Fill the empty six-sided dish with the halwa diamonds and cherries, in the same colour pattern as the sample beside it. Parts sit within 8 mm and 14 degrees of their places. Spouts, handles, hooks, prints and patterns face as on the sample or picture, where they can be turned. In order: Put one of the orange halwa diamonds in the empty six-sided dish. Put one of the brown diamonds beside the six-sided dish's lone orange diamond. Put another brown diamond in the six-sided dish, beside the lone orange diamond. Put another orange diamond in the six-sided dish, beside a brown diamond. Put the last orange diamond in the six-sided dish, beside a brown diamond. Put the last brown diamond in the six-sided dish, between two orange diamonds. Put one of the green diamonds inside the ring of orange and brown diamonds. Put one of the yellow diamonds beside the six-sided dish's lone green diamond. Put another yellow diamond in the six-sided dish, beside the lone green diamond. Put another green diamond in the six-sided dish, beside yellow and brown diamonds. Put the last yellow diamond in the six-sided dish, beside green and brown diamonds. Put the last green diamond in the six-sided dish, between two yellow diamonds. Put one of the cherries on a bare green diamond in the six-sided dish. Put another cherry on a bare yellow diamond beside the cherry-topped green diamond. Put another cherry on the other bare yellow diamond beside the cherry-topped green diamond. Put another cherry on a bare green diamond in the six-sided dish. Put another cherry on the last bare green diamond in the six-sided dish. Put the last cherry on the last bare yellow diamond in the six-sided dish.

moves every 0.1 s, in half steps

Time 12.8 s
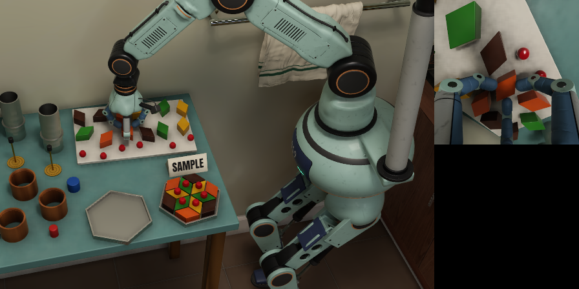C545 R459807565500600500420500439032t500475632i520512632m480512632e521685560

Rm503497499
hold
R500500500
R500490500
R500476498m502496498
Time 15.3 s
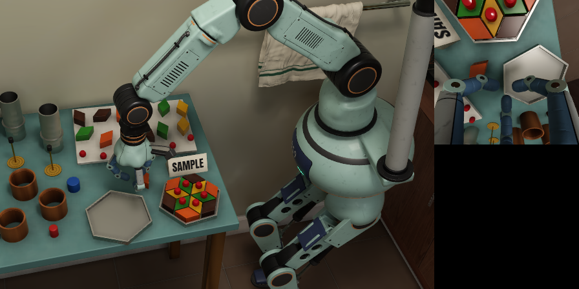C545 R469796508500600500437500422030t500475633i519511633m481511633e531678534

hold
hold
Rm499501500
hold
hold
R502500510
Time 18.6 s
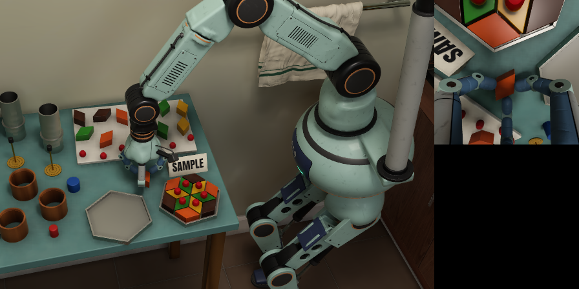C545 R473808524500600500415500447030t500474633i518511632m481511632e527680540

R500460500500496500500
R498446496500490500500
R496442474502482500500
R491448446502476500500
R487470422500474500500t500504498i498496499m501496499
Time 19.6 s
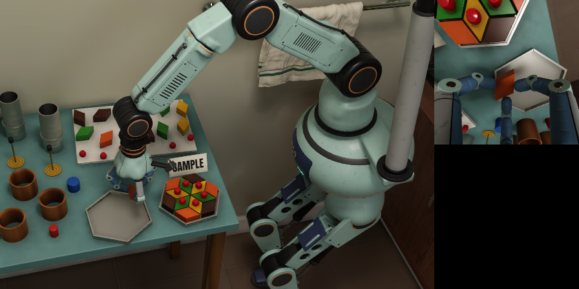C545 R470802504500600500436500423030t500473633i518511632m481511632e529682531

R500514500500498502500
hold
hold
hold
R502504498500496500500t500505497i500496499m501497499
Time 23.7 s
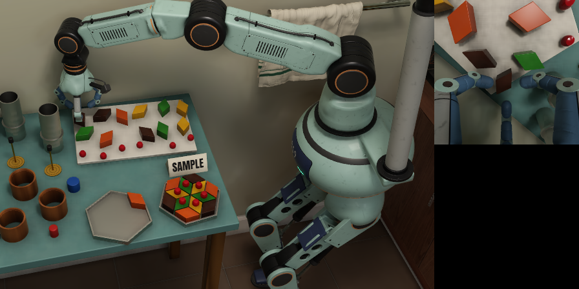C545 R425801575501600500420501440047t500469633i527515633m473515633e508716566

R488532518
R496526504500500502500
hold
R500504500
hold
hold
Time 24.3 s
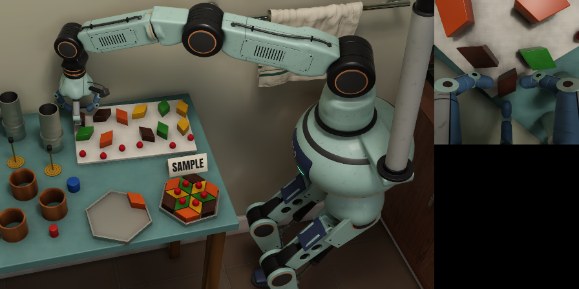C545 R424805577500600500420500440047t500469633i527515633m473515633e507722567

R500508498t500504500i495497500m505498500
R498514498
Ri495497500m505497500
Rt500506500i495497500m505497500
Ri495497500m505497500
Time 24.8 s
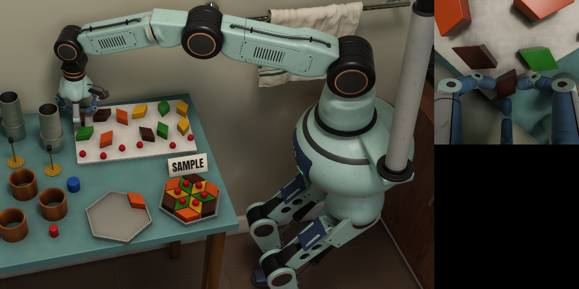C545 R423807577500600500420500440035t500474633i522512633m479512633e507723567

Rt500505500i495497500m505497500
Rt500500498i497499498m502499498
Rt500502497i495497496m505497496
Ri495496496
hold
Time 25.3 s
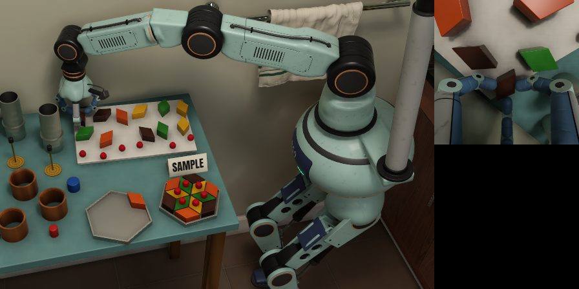C545 R423807577500600500420500440031t500474632i519512632m481512632e507723567

R500500500i497497498m502497498
R500490500500502500500
R500476500m502496499
R502458496500504500500
R508446486500510500500
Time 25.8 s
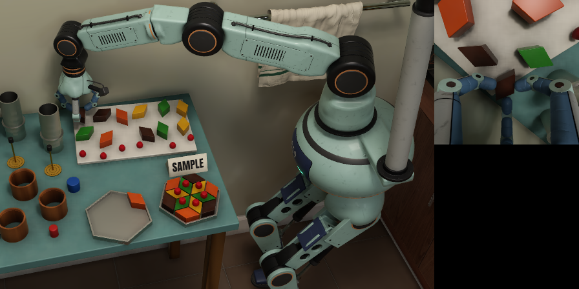C545 R424802576500600500419500442031t500474633i519512632m481511632e508720567

R525450458500516500500i498496498m502497498
R541464433500520500500
R551480415500522500500
R554492409500522498500
R556498407500522498500
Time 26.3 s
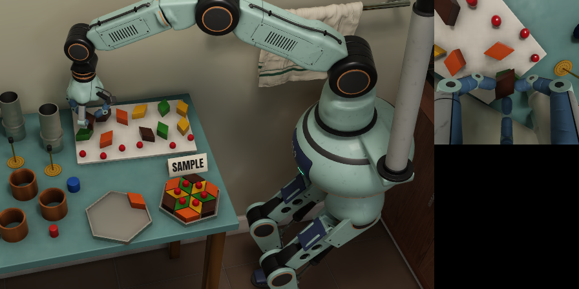C545 R434794558500600500410500457031t500473633i519511632m481511632e514698557

R556500409500522500500
R558498407498524500500
R556498407498524498500
R556500405500522498500i499496499m501497499
R554500407500522500500
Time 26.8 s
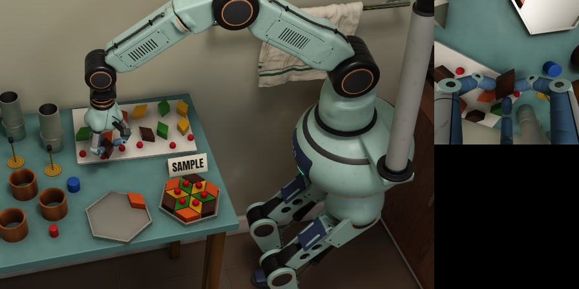C545 R449794533500600501402500478031t500473633i519511632m481511632e522686545

R554500409498522500500
R558500407498522498500
R556500409500522498500
R554498409500522500500
R554502409498524500500
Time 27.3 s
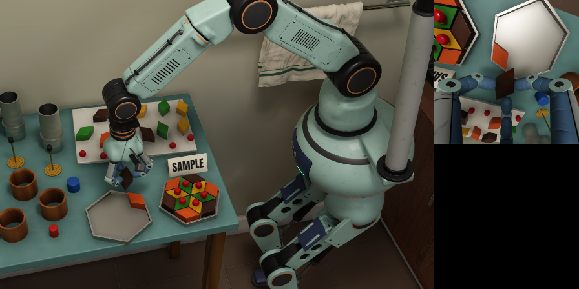C545 R464794508500600501400500499031t500473633i519510633m481511632e529680533

R551508415498524500500
R543516431498520498500
R533524447498516498500
R519526468500510500500
R508526486500504500500
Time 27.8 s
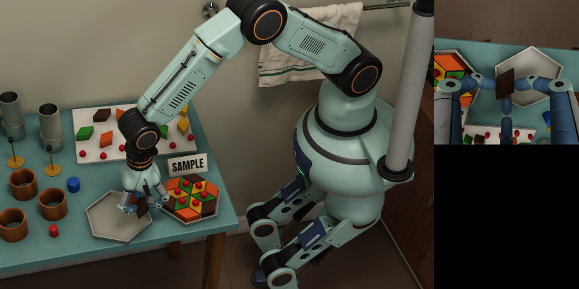C545 R474799491500600500401500516031t500473633i520510633m481511632e532681525

R502514496
hold
hold
hold
R498506500500502500500
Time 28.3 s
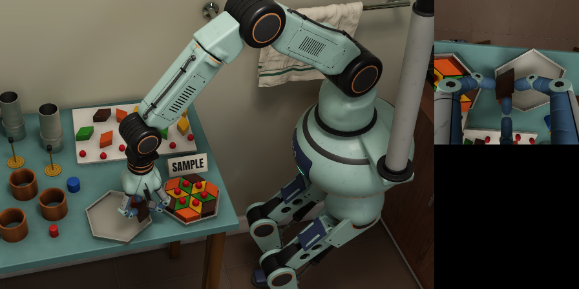C545 R475801491500600500401500516031t500473633i520510633m481511632e532682524

R498510500
R500514500500502500500
R500516500500504500500
R500520500
R500520500
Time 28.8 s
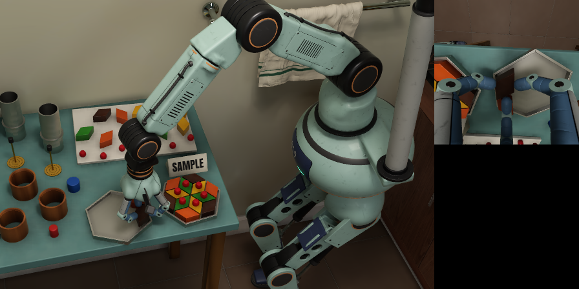C545 R475805491500600500402500519031t500473633i520510633m481511632e530685523

R500520500
R500516500
hold
hold
hold
Rt500502499i499499499m500498500
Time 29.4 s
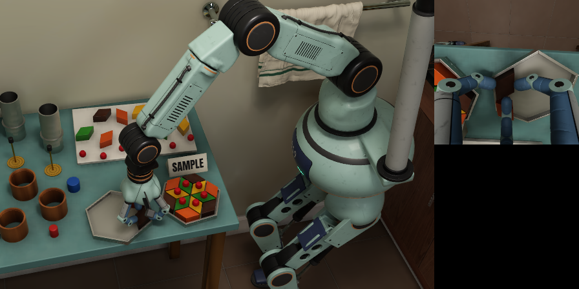C545 R475808491500600500402500519031t500473633i520510633m481511632e529687523

Rt500501500i499500500m501500500
Rt500498500i502501500m498501500
Rt500495500i504502500m496502500
Ri506503500m494503500
Rt500499500
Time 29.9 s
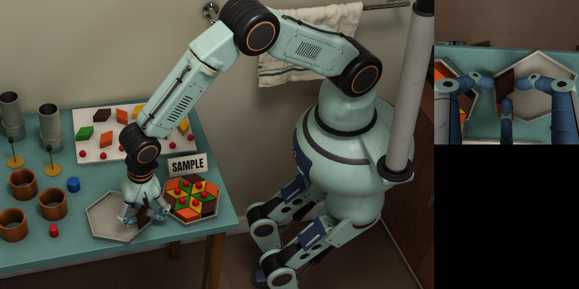C545 R475808491500600500402500519039t500469633i523512633m478513632e529686523

R500498500t500499500i504503500m496503500
R500488500m497502500
R500474504t500500499
R494460516500504500500
R487452532500510500500
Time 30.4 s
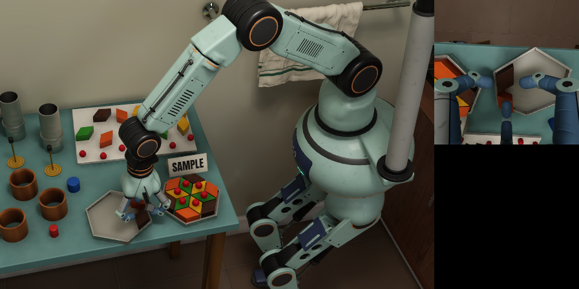C545 R474803492500600500402500520045t500469632i527515633m473515632e531683524

R477460560500516500500
R467478585500520500500
R462492595500520500500t500500501
R460498599500522500500
R462500599500522500500
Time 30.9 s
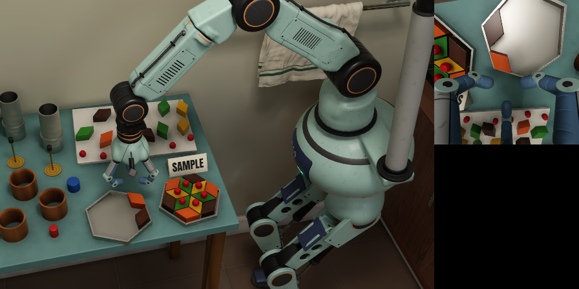C545 R466797514500600499407500537046t500469633i527515633m473515632e529679536

R462500597502522500500
R462500597502522500500
R462500597500522500500
R460500597500522500500
R462502597502522500500
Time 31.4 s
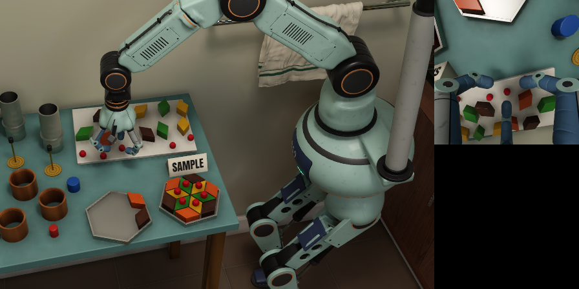C545 R455797540500600499417500555046t500469633i527515633m473515632e524682548

R462500599502522500500
R462500597500522500500
R462500595500522500500
R464504595502522500500
R464508589502522502500
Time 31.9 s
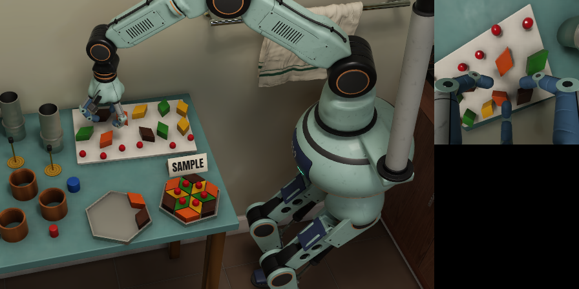C545 R445797567501600500430501572046t500469633i527515633m473515632e519689561

R469514581502522502500
R477524562500518500500
R485532538500514500500
R492532520502510502500
R496526506
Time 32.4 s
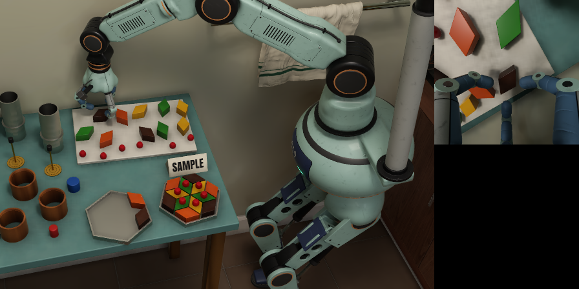C545 R440804581500600500442500582046t500469633i527515633m473515632e514699568

R500514500500502500500
hold
hold
R500508500
R500514500
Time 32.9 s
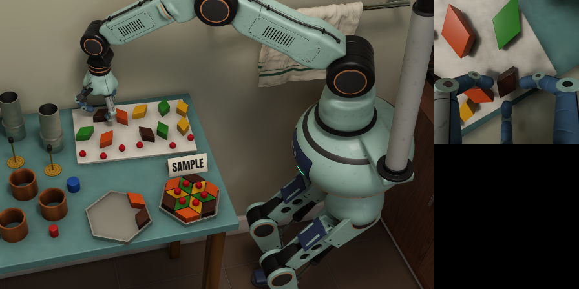C545 R440806582500600500443500582046t500469633i527515633m473515632e514700569

R500516500
R500514500
hold
hold
hold
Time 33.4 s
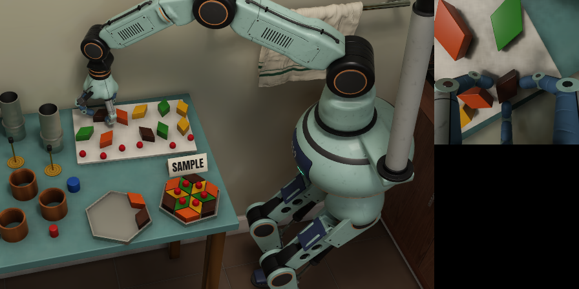C545 R440809582500600500443500582046t500469633i527515633m473515632e513702569

Rt500504500i495498500m504498500
hold
Rt500505500i496497500m504498500
Rt500505500i496497500m504498500
Rt500505500i496497500m504498500
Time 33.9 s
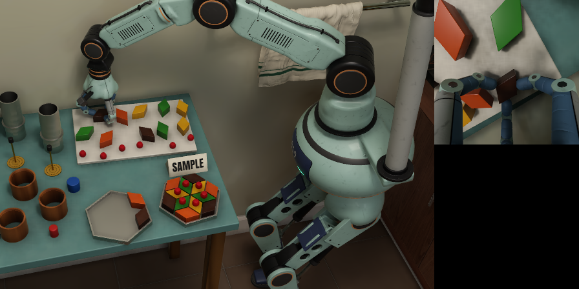C545 R440809582500600500443500582035t500475633i522512633m478513633e513702569

Rt500499500i499500500m500499500
Rt500501498i497498497m503498498
Rt500502497i495497496m504497497
Ri496497497
Rt500504498i496497498m505497498
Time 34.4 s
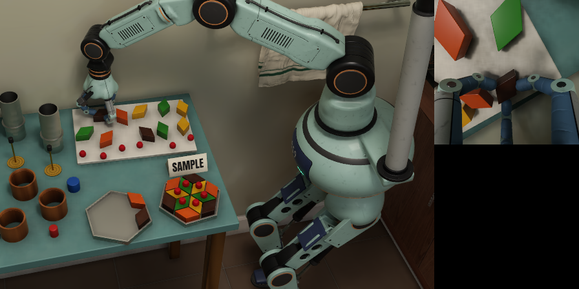C545 R440809582500600500443500582033t500474632i520512632m478512632e513702569

Rt500504499
hold
hold
R500488500
R500474498
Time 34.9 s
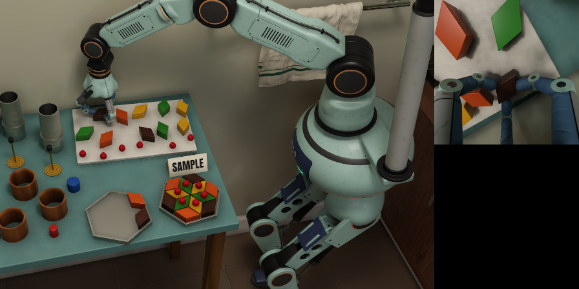C545 R439807581500600500443500582033t500475632i521512632m479512632e513701569

R502456498500502500500
R504444490500504500500
R509444460500508500500
R515458424500510500500
R520478402500510498500
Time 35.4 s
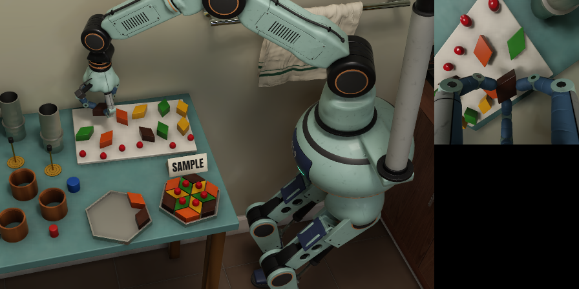C545 R442795570500600500448500585033t500475632i521512632m479512632e517692564

R522490392500510498500
R524498392500510500500
R524498392500510500500
R524500394498510500500
R524500394498510500500
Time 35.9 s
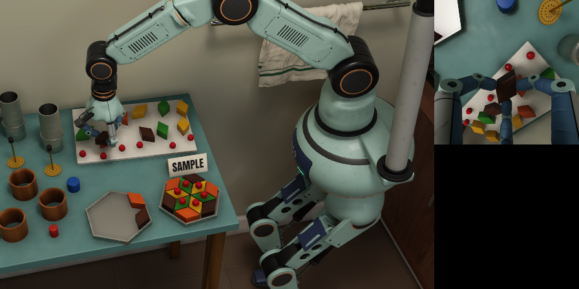C545 R448794541500600500457500590033t500475632i521512632m479512632e521686550

R524500392500510500500
R524500390500510500500
R522504396498510500500
R522510402498510500500
R517520418498510498500
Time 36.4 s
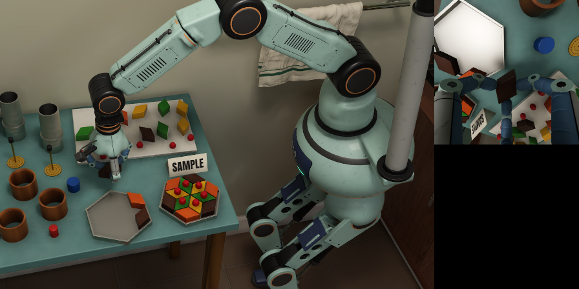C545 R454795513500600500465499594033t500475632i521512632m479512632e524686536

R513530440500508498500
R507532466t500503499i496496498
R502528490498502500500
R500514500
hold
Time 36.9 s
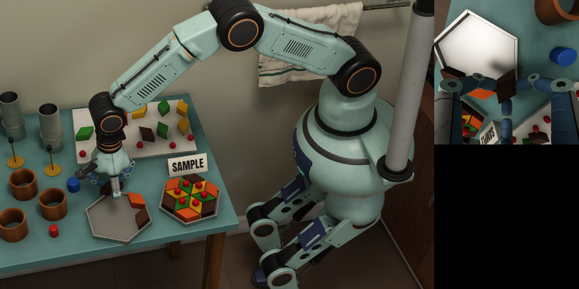C545 R455802507500600500469500595033t500474633i521512632m479512632e522691532

hold
R502506500500502502500
R502512502500506502500
R502516502500508500500
R500518500500508500500
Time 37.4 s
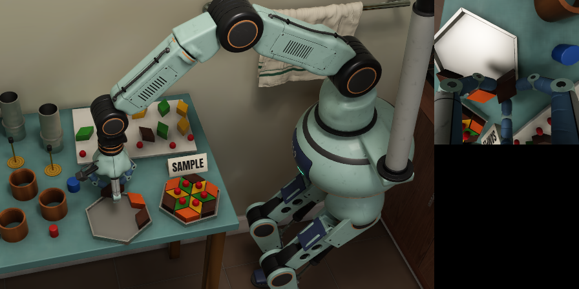C545 R456804507500600500473500596033t500474633i521512632m479512632e522691532

R498520500
R500522500
R500522500
R500518500m504496497
R500510500
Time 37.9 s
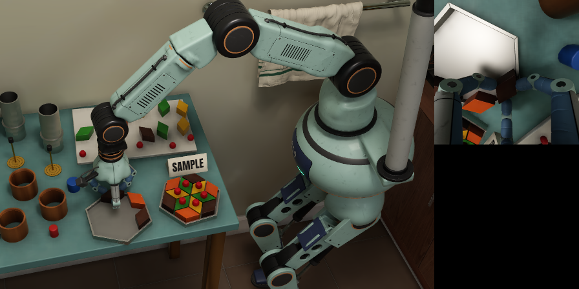C545 R456810507500600500474500597033t500474633i521512632m479512632e521695531

hold
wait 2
Rt500502499i498498499m502498499
Rt500501500i499500500m501500500
Rt500498500i502501500m498501500
Rt500496500i503502500m497502500
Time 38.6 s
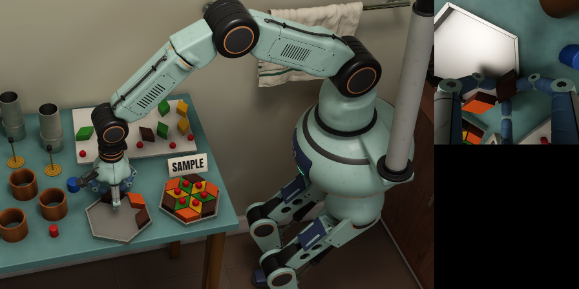C545 R456810507500600500474500597036t500473633i522512633m478513632e520695531

hold
Rt500499500i503501500m498501500
R500498500t500498500i504502500m497502500
R500488500i503502500
R500474500
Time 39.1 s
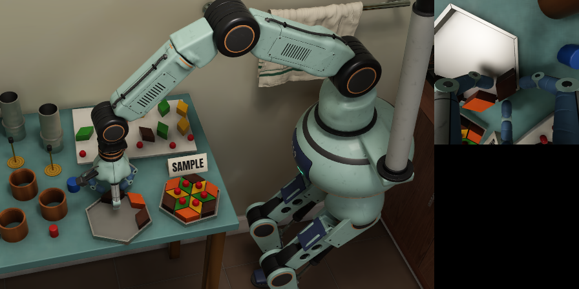C545 R456808507499600500474500597045t500469633i527515633m474515632e521694531

R500456508500508500500
R500446520500516498500
R497452548500526498500
R499470574500534500500
R499486588500536500500
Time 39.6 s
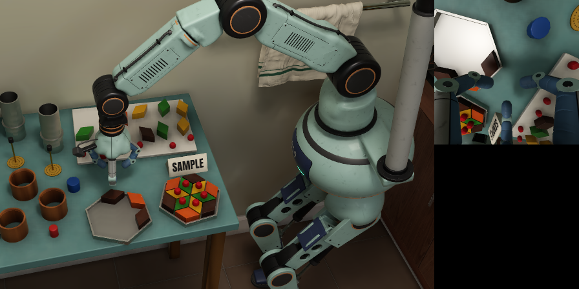C545 R455797519499600500496500600046t500469633i527515633m473516633e524686537

R496494590500536498500
R496498590502538498500
R496500590502538500500
R496500592500538500500
R498500594500538500500
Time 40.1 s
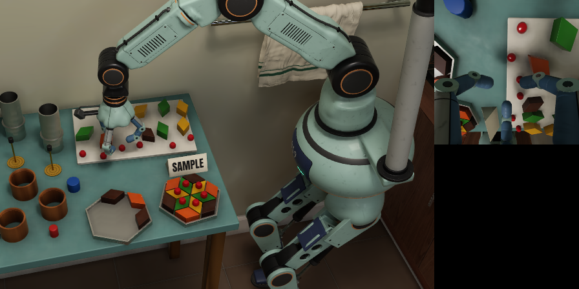C545 R455797544500600499531500595046t500469633i527515633m473516633e524682549

R498500590502536500500
R498500590502538500500
R496500592500538500500
R496502590500536500500
R499508586500538500500
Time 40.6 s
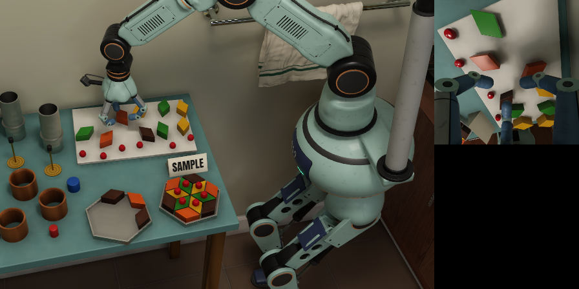C545 R454797569500600500562500578046t500469633i527515633m473516633e523682560

R499516580502538500500
R499526560502530500500
R497532540500524500500
R498530520500516500500
R500524506502508500500
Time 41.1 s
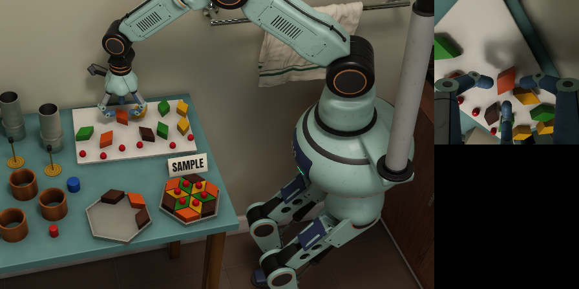C545 R454804581500600500579500562046t500469633i527515633m473516633e520687568

R500514500
R502506498500500500500
R500500500
hold
R500500500t500504500i495498500m504497500
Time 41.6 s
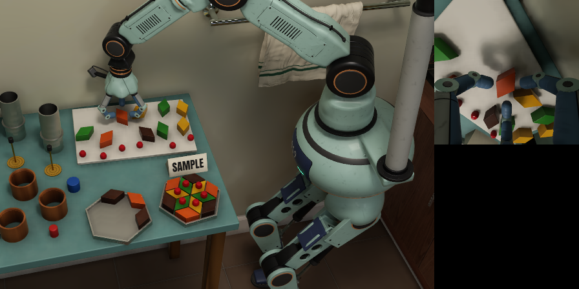C545 R454805581500600500579500561046t500469633i527515633m474516633e520688568

R500508500
R500512500i495497500m504497500
R500508500t500505500i496497500m504498500
Rt500505500i496497500m504498500
Ri495497500m504498500
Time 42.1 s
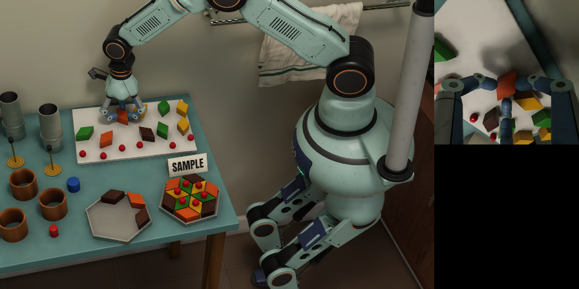C545 R454807581500600500579500561032t500475633i521512633m479512633e519689568

Rt500499499i499499499m501499499
R500502500t500501498i496497497m504498497
Rt500502498i495497496m504497497
Ri496497497
Rt500503499
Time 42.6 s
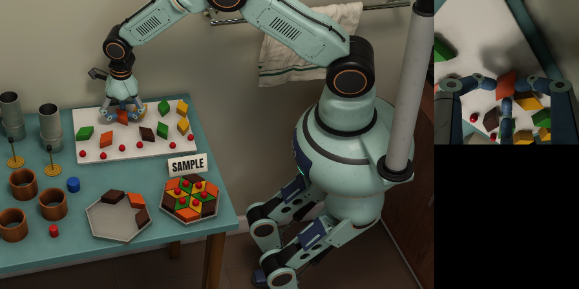C545 R454807581500600500579500561031t500474632i519512632m481512632e519689568

R498498500
R498488500
R500476498
R502458494500492500500
R502446484500484500500
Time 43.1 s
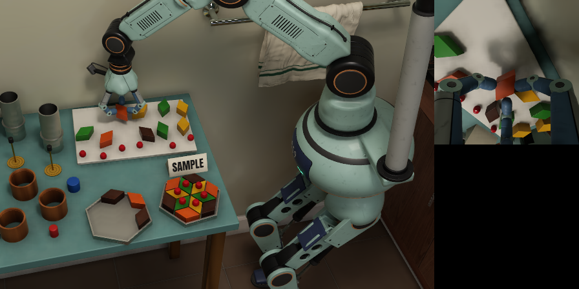C545 R454800580500600500576500564031t500474633i519512632m481512632e521686567

R505450452500474500500
R511466418500468500500
R512482398500464500500t500504498i498496498m502497499
R512494392500464498500
R512500392500464498500
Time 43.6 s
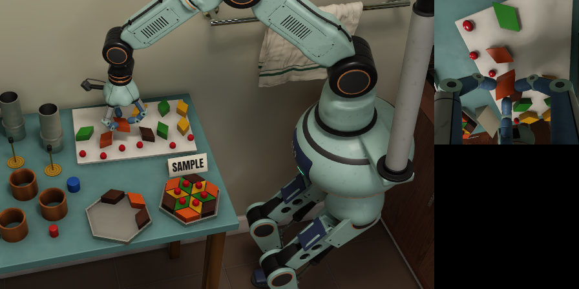C545 R457794556500600500553499585031t500474633i519511632m481511632e525679557

R514500390500464500500
R514498390498464500500
R514500390498464500500
R512500392500464500500
R512500392500464500500
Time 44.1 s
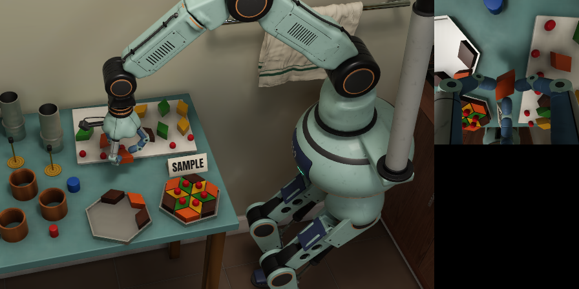C545 R460794526500600501521499598031t500474633i519511632m481511632e527679543

R514500392498464500500
R514500394498466500500
R512500394498466500500i498497499m501496499
R514502390500464500500
R514504394500464500500
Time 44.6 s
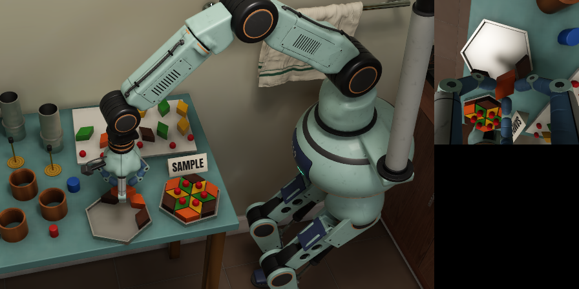C545 R464794497500600501488499599031t500474633i519511632m480511632e529683529

R512506400498464500500
R509516418498468500500
R509526436500474500500
R505528464500484500500
R502524484498492500500
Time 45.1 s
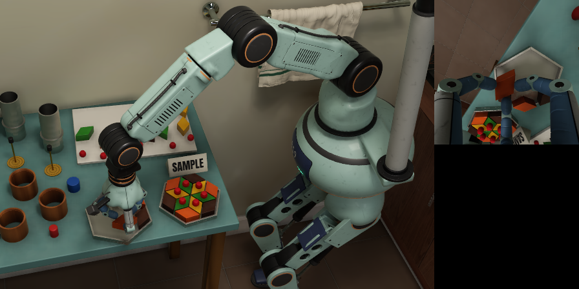C545 R466800480500600501465499594031t500474633i519511632m480511632e528691519

R500514496
hold
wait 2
R498504500500498500500
R498508500
R500514500500496500500
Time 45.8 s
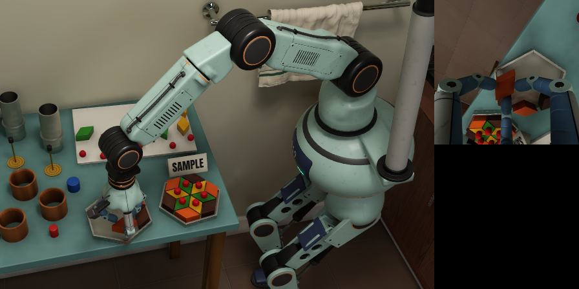C545 R465802480500600500463500593031t500474633i519511632m480511632e527693518

R500518500
R500520500500498500500
R500520500
R500518500
R500516500
